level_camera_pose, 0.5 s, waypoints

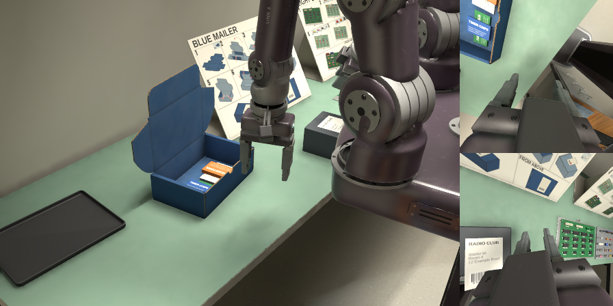R 306 536 1264, -22 78 58, 33 -50 80, 30. L 74 547 826, 0 100 0, 95 0 -30, 72. Base. Camera 701, 0 52 85, 100 0 0
R576634566478578558533450580030 L518637457500600500595500470072 B500500500

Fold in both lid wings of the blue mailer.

R575635567479579558533450580030 L517637457501600500595499470072 B501500500
